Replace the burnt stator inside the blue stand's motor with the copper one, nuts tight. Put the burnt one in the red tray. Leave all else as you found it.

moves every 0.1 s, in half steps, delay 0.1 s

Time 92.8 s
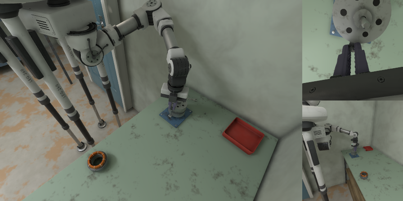C547 R526632359500600500596500471009e503553444

R502496501500510500500
R502496501500550500500
R500496500501594498500
R498500499501616498500
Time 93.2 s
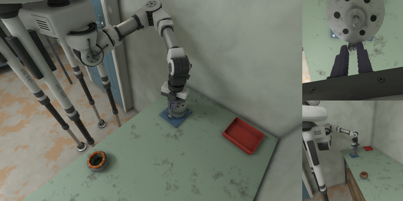C547 R526631359500600500585500447016e503554444

R500502500500620500500
R500500500500620500500e504530505
R500500500501618498500
R500500500502618501500
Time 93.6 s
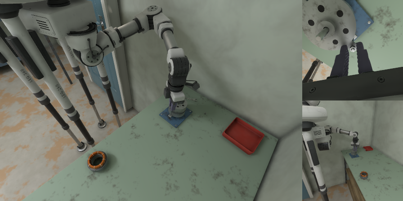C547 R526631359500600500511500401016e503559446

R500500500502620501500
R498502499500620500500
R500500500501618498500
R500500500501618498500e503522502
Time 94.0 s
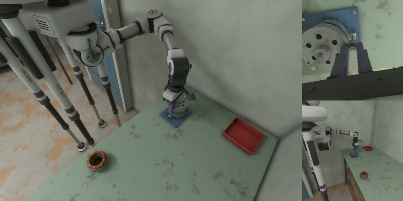C547 R526631359500600500429500429016e504563446

R500500500502620501500
R500500500502620501500
R500500500500618500500
R500500500500618500500
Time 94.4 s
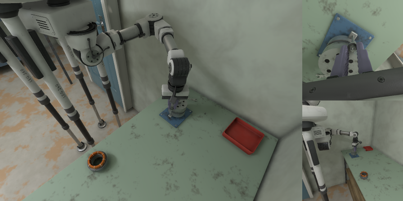C547 R526631359500600500403500522016e505568447

R500500500503620499500e504518498
R500500500503620499500
R500500500500618500500
R500500500500618500500
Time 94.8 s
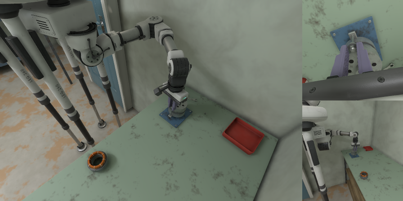C547 R526631359500600500447500585016e505571447

R500500500502620501500
R498500499502620501500
R500500500500618500500
R500500500501618498500e501518503
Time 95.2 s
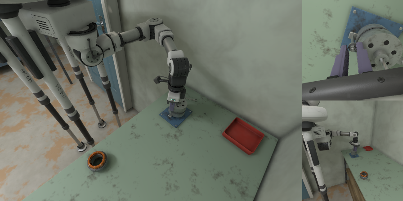C547 R526631359500600500534500594016e505573447

R500500500501612498500
R500502500500570500500
R500502500500524500500
R500500500
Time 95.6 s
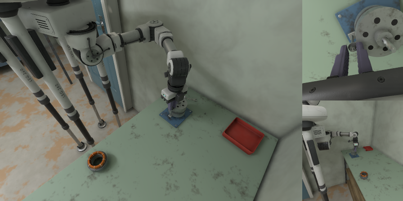C547 R526631359500600500583500555016e505575447

hold
R500500500500500500492
R500500500500498500500
R500500500500490500500
R500500500500450500500
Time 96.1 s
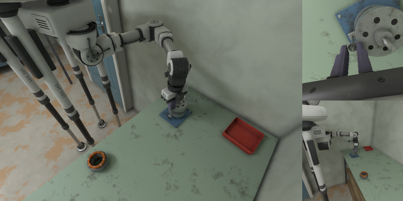C547 R526631359500600500583500556010e505575447

R500500500500404500500
R500500500500384500500
R500500500499382502497
R500500500497382501500
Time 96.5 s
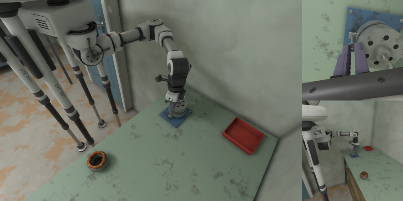C547 R526631359500600500527500596009e505574447

R500500500500380500500
R500498500500380500500
R500498500498382499500
R500498500498382499500
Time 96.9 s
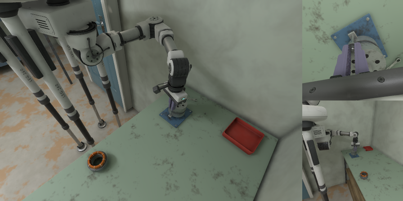C547 R526631359500600500433500574009e505570447

R500498500498380499500
R500498500498380499500
R500498500497382501500
R500498500497382501500
